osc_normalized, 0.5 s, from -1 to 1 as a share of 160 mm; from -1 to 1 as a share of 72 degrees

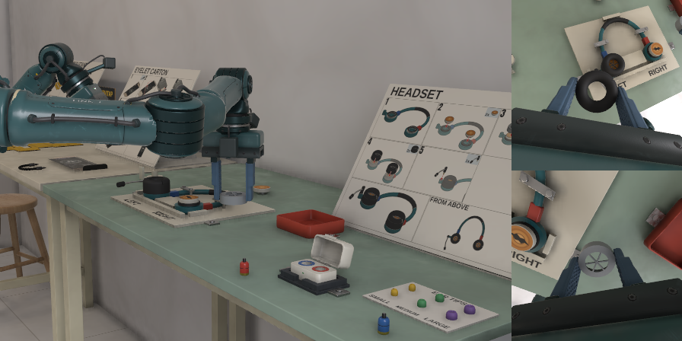R 553 -287 60, 0 -1 -100, 53 -85 1, 51. L 540 63 144, 42 -44 -79, -72 -70 0, 58. Camera -391 -1225 349, 72 67 -18, 68 -73 1

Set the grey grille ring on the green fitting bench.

[0.013, -0.141, -0.232, 0.001, 0.001, -0.119, 0.17, 0.000, 0.000, 0.000, 0.000, 0.000, 0.000, 0.11]
